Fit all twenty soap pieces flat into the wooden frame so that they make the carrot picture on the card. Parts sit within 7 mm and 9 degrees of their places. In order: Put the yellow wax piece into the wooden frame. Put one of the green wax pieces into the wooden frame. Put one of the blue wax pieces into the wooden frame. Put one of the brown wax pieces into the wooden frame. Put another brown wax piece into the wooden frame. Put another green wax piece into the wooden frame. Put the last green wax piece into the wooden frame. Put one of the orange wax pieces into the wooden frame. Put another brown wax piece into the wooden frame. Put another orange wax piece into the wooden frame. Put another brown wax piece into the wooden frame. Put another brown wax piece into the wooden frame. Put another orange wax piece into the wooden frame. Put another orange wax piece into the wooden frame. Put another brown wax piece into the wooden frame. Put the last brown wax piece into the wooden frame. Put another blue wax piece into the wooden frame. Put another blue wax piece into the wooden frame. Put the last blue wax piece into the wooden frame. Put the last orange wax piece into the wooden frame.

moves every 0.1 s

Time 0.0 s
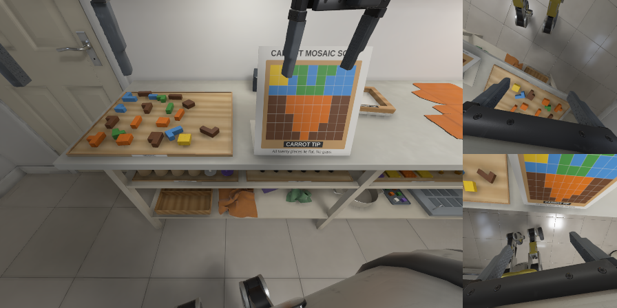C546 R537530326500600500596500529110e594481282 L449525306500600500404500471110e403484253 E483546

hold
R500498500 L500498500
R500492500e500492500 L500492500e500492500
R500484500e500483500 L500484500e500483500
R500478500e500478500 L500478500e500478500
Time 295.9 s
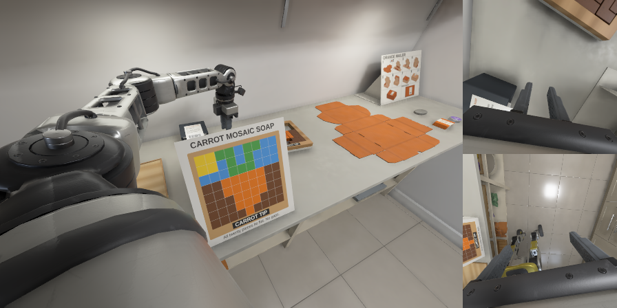C542 R603532236500600500566500425110e586482165 L494602397501600501549500413030e445542344 E549542

L499499500 B450496580
L499499499 B450496579
B451496577
B453497574
B456497570
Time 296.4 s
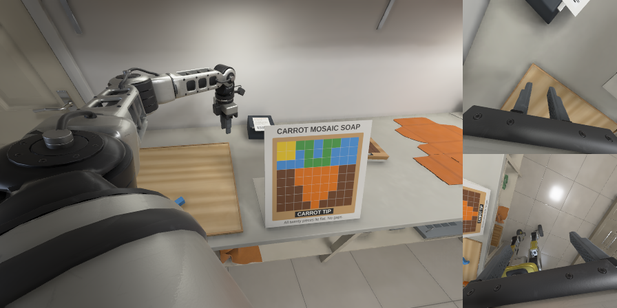C542 R603532236500600500566500425110e586482166 L494602397501600501549500413030e445542344 E549542

L501500500 B460498563
L502500500 B465498556
B470498548
R501501500 B476499538
L501500500 B482500528
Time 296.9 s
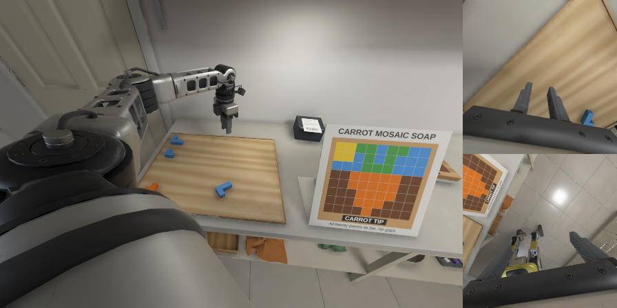C542 R603532235500600500566500425110e586482166 L495602397501600501549500413030e445542344 E549542

B489500517
R501500499 L503500500 B496500507
L503500500
L502500501500501500500
hold
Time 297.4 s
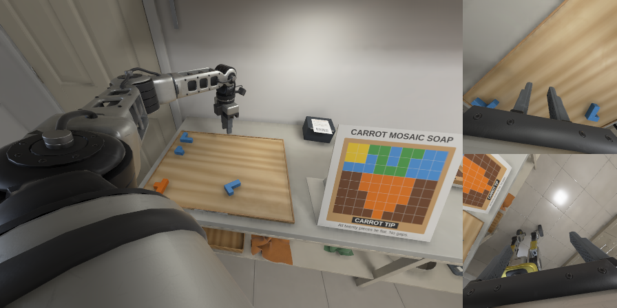C542 R603532235500600500566500425110e586482165 L495602397501600501549500413030e445542344 E549542

R499500500 L499500500500500500500
hold
hold
hold
hold
L502502484
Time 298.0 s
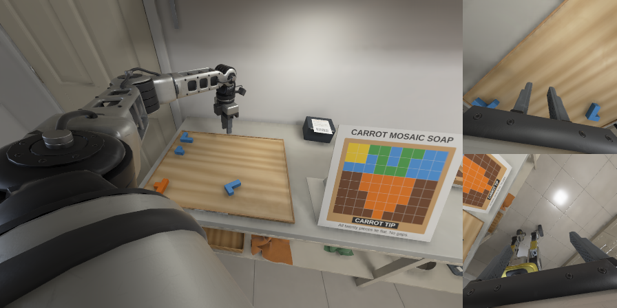C542 R603532235500600500566500425110e586483165 L495602396501600501549501413030e445542344 E549542

L504505467
L505507452
L507509442
L508510436
L507511435499501500500
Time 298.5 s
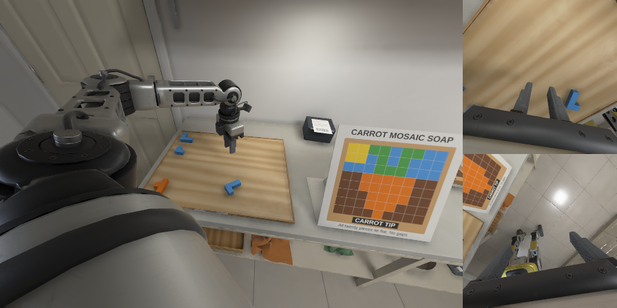C542 R603532235500600500566500425110e586483165 L499606367501600502548501413030e433541340 E549542

L507512436
L507514439
L506517452
L504519467
L503513483
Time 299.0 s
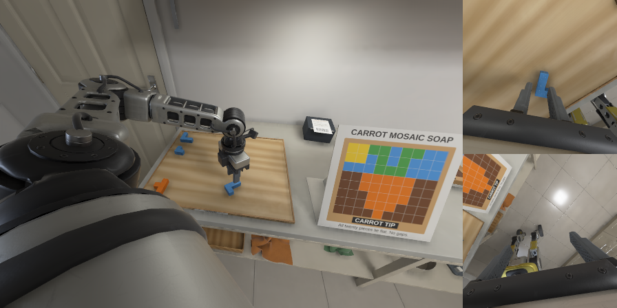C542 R603532235500600500566500425110e586483165 L501614343501600501548501412030e431543338 E549542

hold
hold
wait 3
L500500501
hold
hold
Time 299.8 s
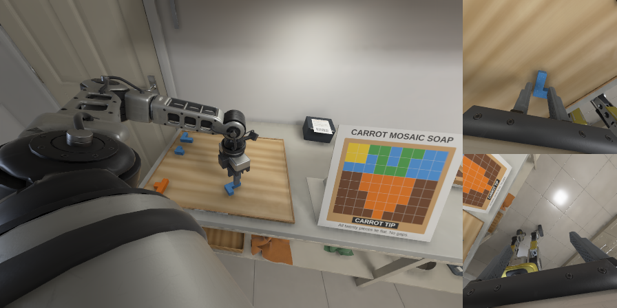C542 R603532235500600500566500425110e586482165 L502615342501600501548500412030e431543339 E549542

hold
L500508500
L500516500
L499518499
L500514499
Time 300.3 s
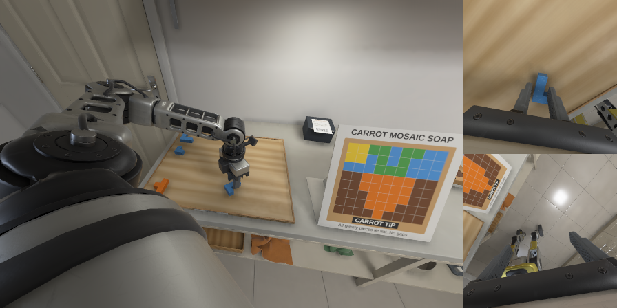C542 R603532235500600500566500425110e586483165 L502620342501600501548500412030e432545339 E549542

L500508500
hold
hold
hold
L500500500500500500470
hold
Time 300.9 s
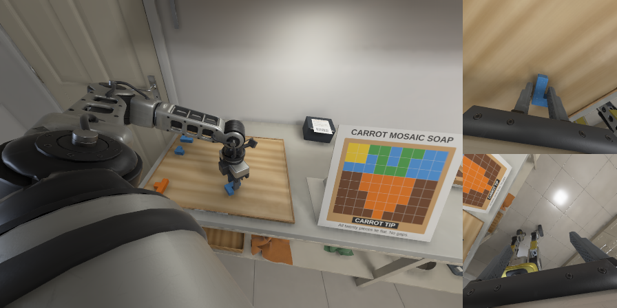C542 R603532235500600500566500425110e586483165 L502623342501600501548500412019e433545339 E549542

hold
hold
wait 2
L500485500500498500500
L499469500500493500500
L498457500500481500500
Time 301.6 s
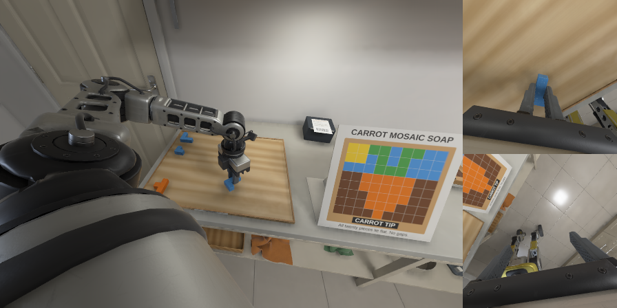C542 R603532235500600500566500425110e586482165 L501614342501600501555500416018e431543338 E549542

L497454500500470500500
L495455501499463500500
L492459502499460500500
L488465503499459500500
L483471505500459500500
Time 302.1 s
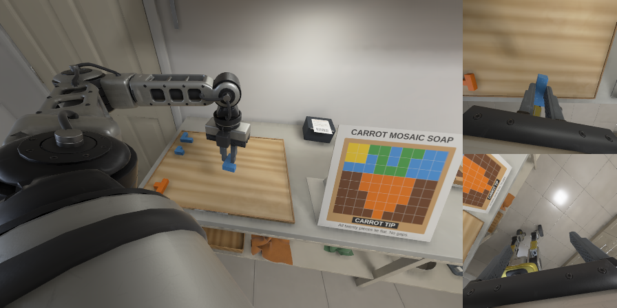C542 R603532235500600500566500425110e586483165 L497592343501600501596499473018e425537336 E549542

L476481507500459500500
L471493509499459499500
L471504511499459499500
L472511512499459500500e481493484
L475514515500459500500e484496486
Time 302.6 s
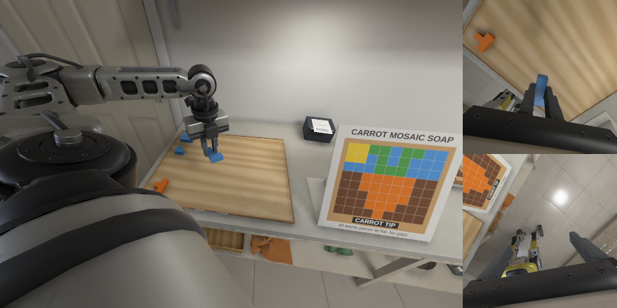C542 R603532235500600500566500425110e586482165 L482591349501600501588499548018e414531327 E549542

L477514518500459500500e489497489
L478514521500459500500
L479515524500459500500
L480516526500459500500
L481517528500460499500
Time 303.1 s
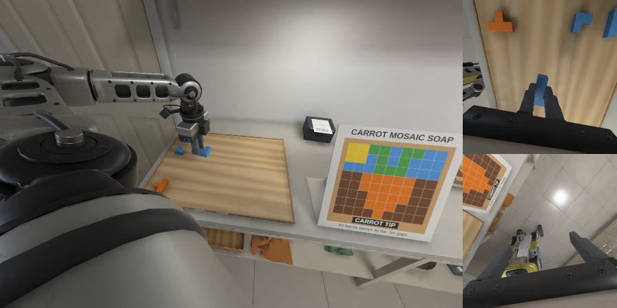C542 R603532235500600500566500425110e586482165 L471600361501600501529499596018e410530323 E549542

L482518532500461499500
L482518534500462500500
L484516532500469500500
L488513526500478500500
L494507515500489500500
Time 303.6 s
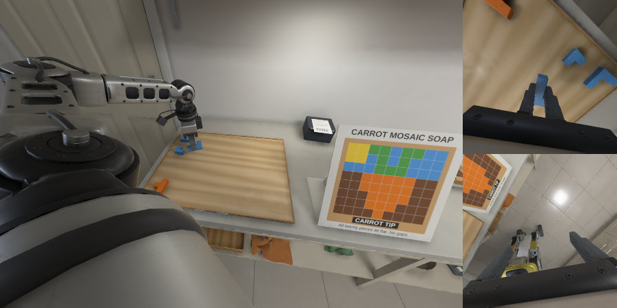C542 R603532235500600500566500425110e586482165 L463608376501600500475500597018e414532327 E549542

L499502505501497500500
hold
hold
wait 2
B502500497
B507500490
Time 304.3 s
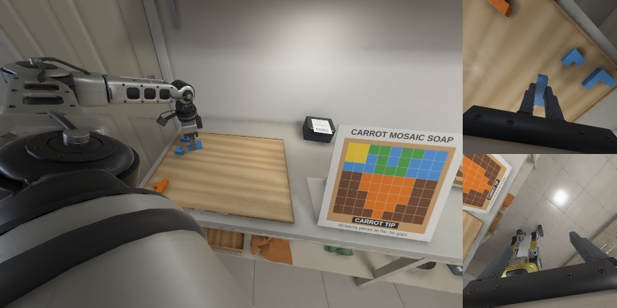C542 R603532235500600500566500425110e586483165 L463608378501600501472499596018e414532327 E549542

B513500480
B520499468
R501501500 B527499458
L502500501 B534499449
B539498441
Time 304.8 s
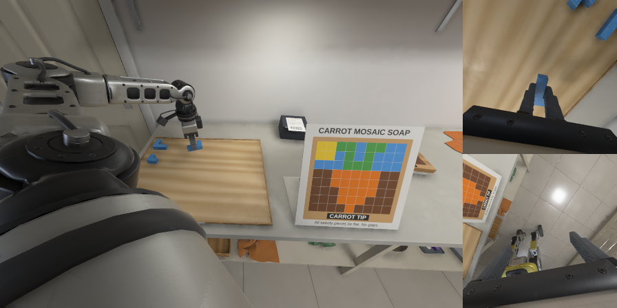C542 R603532235500600500566500425110e586483165 L463608378501600501472499596018e414532327 E549542

R501500500 B543497433
B546497428
L501499499 B548497424
L501500500 B550496422
B551496421
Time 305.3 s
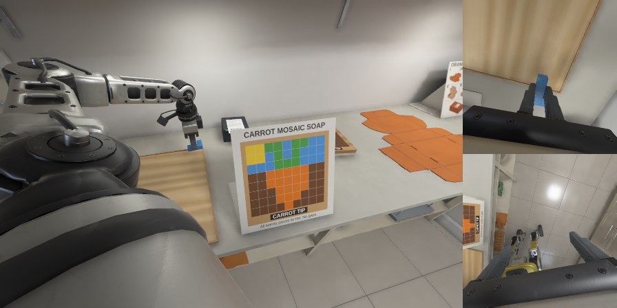C542 R603532235500600500566500425110e586483164 L463608378501600501472499596018e415532327 E549542

B550496422
B548497424
B546497428
B543497434
B538498441
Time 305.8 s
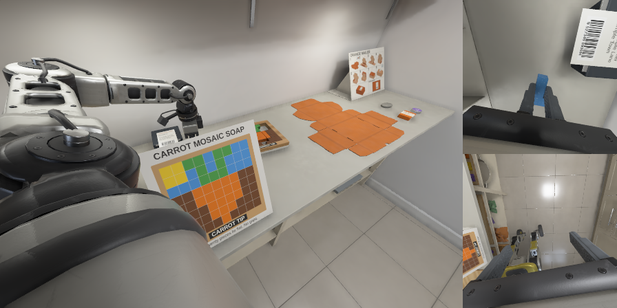C542 R603532235500600500566500425110e587483164 L463608378501600501472499596018e419532330 E549542

B533498448
L498499499 B527499457
B521499467
B514500478
R499500500 B508500488
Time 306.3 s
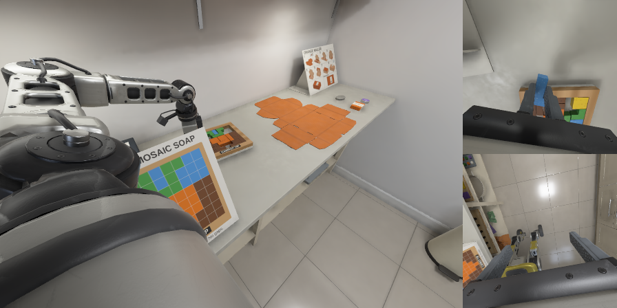C542 R603532235500600500566500425110e586483164 L463608377501600501472499596018e414532327 E549542

R499499501 L498500499
hold
hold
hold
hold
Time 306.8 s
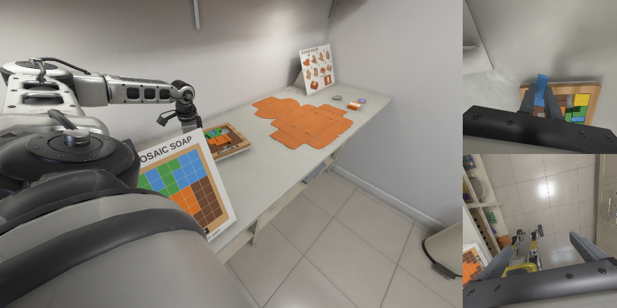C542 R603532235500600500566500425110e586482165 L463608377501600501472499596018e414532327 E549542

L503500515500496500500
L505500531500492500500
L508501539500488500500
L507502540500487500500
L506502536501488500500
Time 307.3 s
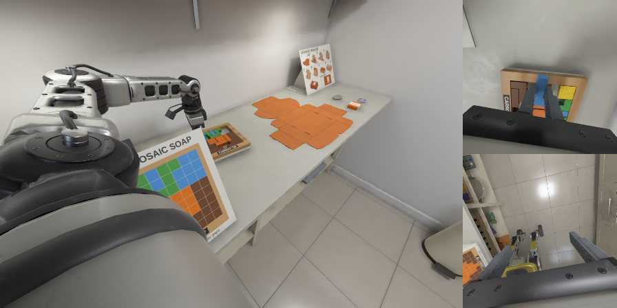C542 R603532235500600500566500425110e586482165 L465608390501600501460500592018e424538335 E549542

L506503530501490500500
L504506523501494500500
L503508517501497500500
L502509509
L501509503
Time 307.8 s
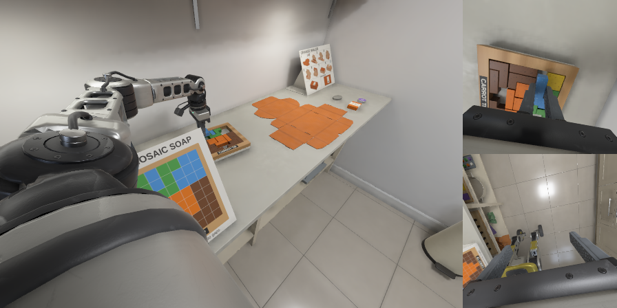C542 R603532235500600500566500425110e586482165 L467612404501600502448499586018e434543340 E549542

L500506500
hold
hold
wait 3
L499500499
hold
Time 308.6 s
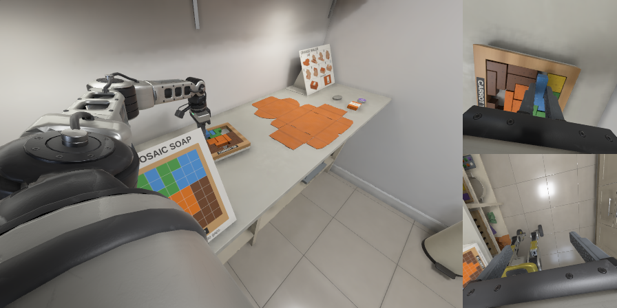C542 R603532235500600500566500425110e586482165 L467614403501600502448499586018e434543340 E549542

hold
hold
L500501500
L500502501
L500503501
L500503501
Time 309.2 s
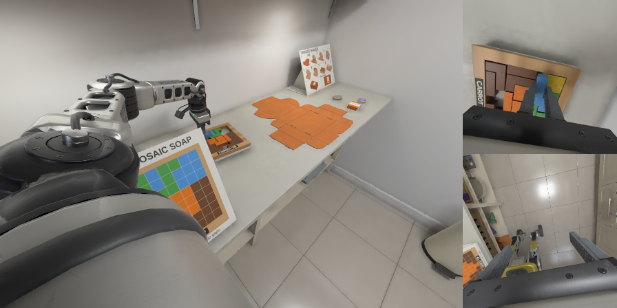C542 R603532235500600500566500425110e586482165 L467614404501600502448499586018e434543340 E549542

L500503500
L500503500
L500504500
L500505500
L500506500
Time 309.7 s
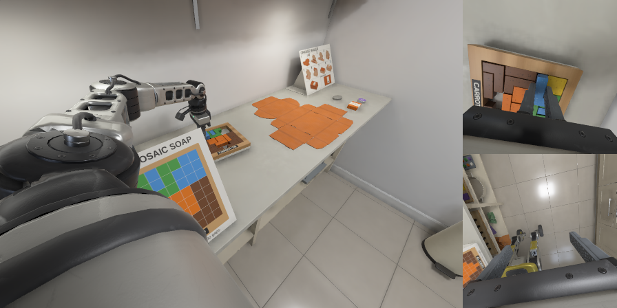C542 R603532235500600500566500425110e586482165 L467617404501600502448499586018e435544340 E549542

L500506500
L500505500
L500503500
hold
hold
